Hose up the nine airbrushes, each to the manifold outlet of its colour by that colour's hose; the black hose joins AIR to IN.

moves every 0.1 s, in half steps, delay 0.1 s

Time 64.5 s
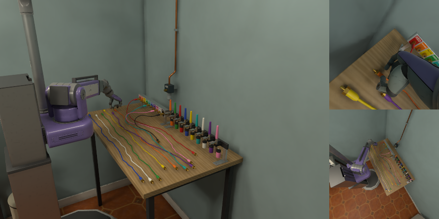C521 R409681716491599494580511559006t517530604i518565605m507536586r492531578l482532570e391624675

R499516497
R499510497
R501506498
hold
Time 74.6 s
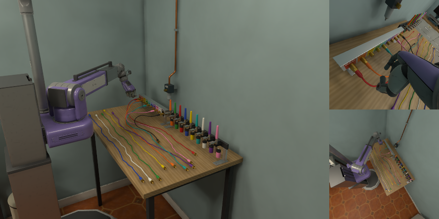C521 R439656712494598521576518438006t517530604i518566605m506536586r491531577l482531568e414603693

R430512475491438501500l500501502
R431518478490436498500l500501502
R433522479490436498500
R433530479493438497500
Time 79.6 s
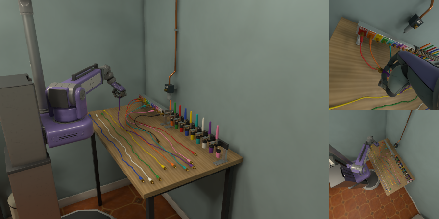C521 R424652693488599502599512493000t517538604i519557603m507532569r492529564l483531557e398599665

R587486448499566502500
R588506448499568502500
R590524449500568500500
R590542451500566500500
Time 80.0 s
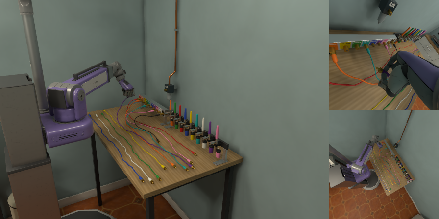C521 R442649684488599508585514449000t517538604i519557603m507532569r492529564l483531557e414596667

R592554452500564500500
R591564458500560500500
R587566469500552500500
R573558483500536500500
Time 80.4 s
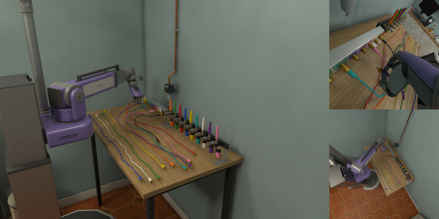C521 R461659675493599513554515417000t517538604i519557603m507532569r492529564l483531557e434605667

R555542497499520497500
R533522504499508497500
R515508501
hold
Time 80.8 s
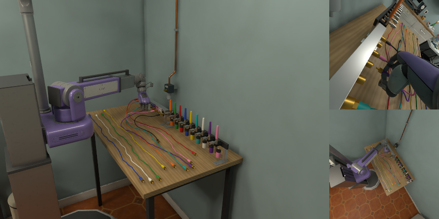C521 R472669674495599514539514409000t517538604i519557603m507532569r492529564l483531557e447613670

hold
hold
R501496503
R502494505
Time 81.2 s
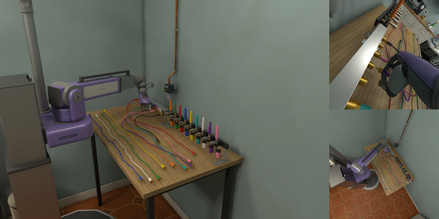C521 R473669674496599514539514409000t517538604i519557603m507532569r492529564l483531557e447613670

R504496506
R507498505
R507498503
R508498501
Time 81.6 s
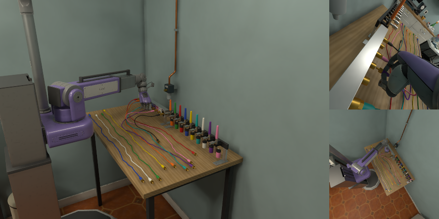C521 R474668676496599514539514409000t517538604i519557603m507532569r492529564l483531557e448613672

R508498501
R507498503
hold
hold
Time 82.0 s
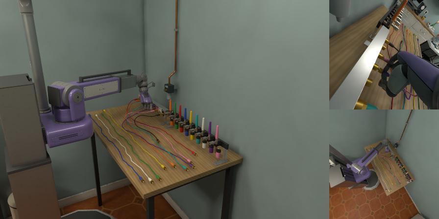C521 R475668677496599514539514409000t517538604i519557603m507532569r492529564l483531557e450613672

hold
R509498504
R516498508
R521500512
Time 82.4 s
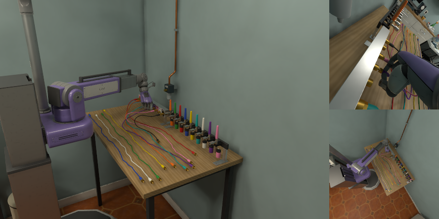C521 R476668677496599514539514409000t517538604i519557603m507532569r492529564l483531557e450613673

R523500513
R524502516
R524502516
R520504514i506478481
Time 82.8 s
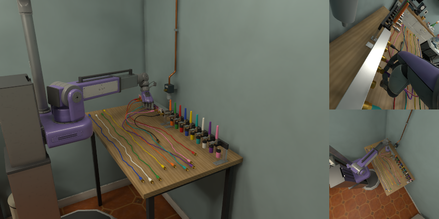C521 R478668678496599514538514409000t514539604i519558603m507532569r492529564l483531557e452613674

R518504514
hold
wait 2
R506502507
R501502503
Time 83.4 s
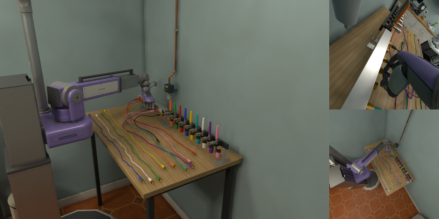C521 R479668678496599514538514409000t514539604i519558603m507532569r492529564l483531557e453613675

R494502498
R491500495
R493500495
hold
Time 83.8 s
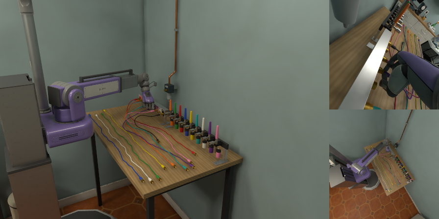C521 R478668678496599514539515409000t516539604i519557603m507532569r492529564l483531557e452613674

R495500496
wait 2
Rt502513492i503487492r500500499
R497500497t499500500i500501500r500500501l499500500
Rt500499500r499500500l499500500
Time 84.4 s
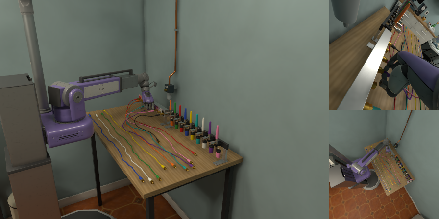C521 R478668678496599514539514409000t516538604i519557603m507532569r492529564l483531557e452613674

Rr500500499l501500500
Rt501499500i500501501r500500499l501500500
R497500497t500498500
R495500496t500494501i499505501m500500501r500500501l500500501
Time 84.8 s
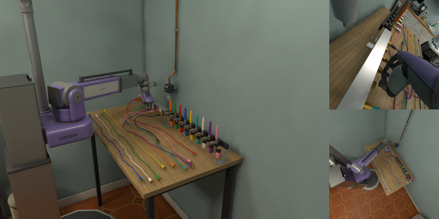C521 R478668678496599514539514409000t517537604i519559604m507532569r492529565l483531556e452613674

R491496495t500491501i499507501m500501508r500501505l500499505
R488480491t501494501i498507501m500502509r500501506l500500509
R483460489500498500500t501498499i499503500m500502509l500501510
R464448495500488500500i500499500m499503506r499501503
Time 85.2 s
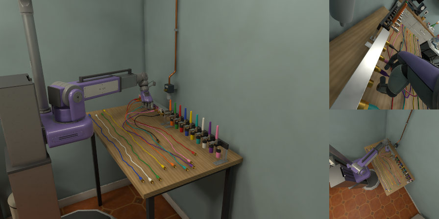C521 R476666677496599514539514409006t517529605i518567605m507534577r492529570l483531562e450612673

R440446505500476500500t500501499i500498500m499502505r499501503
R416456523500462500500r499501503
R400474537500452500500m500501503r500501503l500501502
R395488545498446499500r500501503l500501502
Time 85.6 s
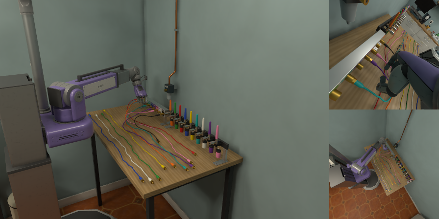C521 R463657680493599512556514418006t517530604i518566605m506536582r491531575l482532567e438603671

R396498548498442499500m500501502l500501502
R401504550499438502500m500500502r500500502
R406506549499438502500m500500502
R411508547500438500500l501500501
